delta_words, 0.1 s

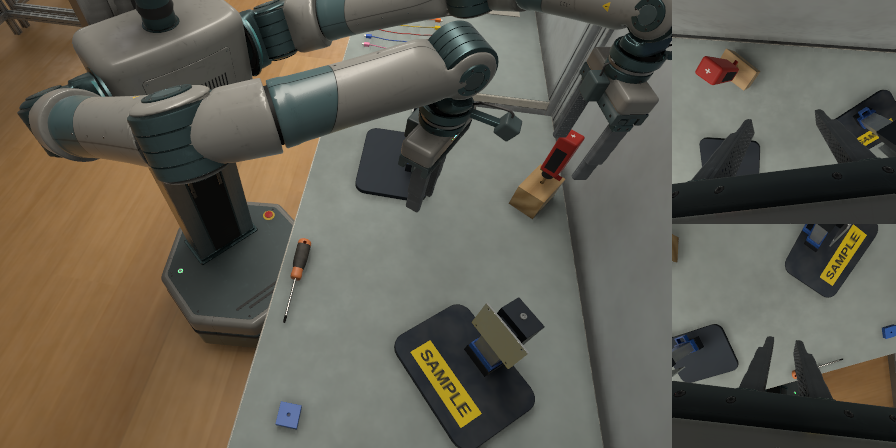R 148 554 438, 0 100 0, -61 0 -79, 31. L 428 535 527, 0 100 0, 2 0 -100, 93. Base. Camera 850, 1 83 56, 100 -1 0

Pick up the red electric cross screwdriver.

R right 0 tipaway 0 L right 27 down 6 away 43 ccw 13 close 13 B500500500
